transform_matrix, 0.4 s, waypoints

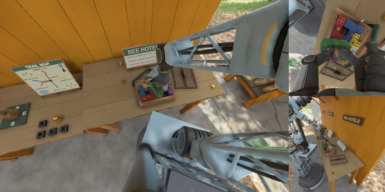R 331 251 209, 5 5 -100, 57 82 6, 9, tips 0 -19 174, 30 94 177, 0 14 176, -30 94 176. Base. Camera -4 224 760, 39 14 -91, 34 -94 0
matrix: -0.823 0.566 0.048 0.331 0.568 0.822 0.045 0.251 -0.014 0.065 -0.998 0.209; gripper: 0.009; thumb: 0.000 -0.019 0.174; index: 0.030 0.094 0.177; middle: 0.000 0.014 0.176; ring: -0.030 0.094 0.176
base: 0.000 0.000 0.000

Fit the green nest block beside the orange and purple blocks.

matrix: -0.954 0.297 0.032 0.336 0.298 0.953 0.059 0.239 -0.013 0.066 -0.998 0.207; gripper: 0.000; thumb: 0.000 0.004 0.164; middle: 0.000 -0.019 0.158; ring: -0.030 0.095 0.176
